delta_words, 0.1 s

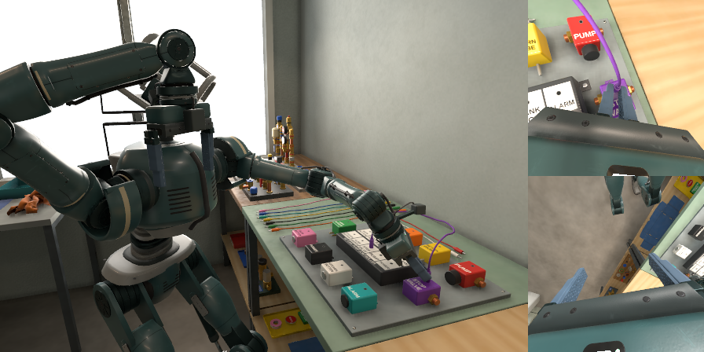R -149 152 591, 0 100 0, 55 0 83, 110. L 365 445 696, 62 77 -16, -24 0 -97, 10. Base. Camera 519, -1 27 96, 100 3 0

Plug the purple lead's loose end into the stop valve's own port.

R right 0 L up 2 away 1 tipaway 0 close 10 B500500500
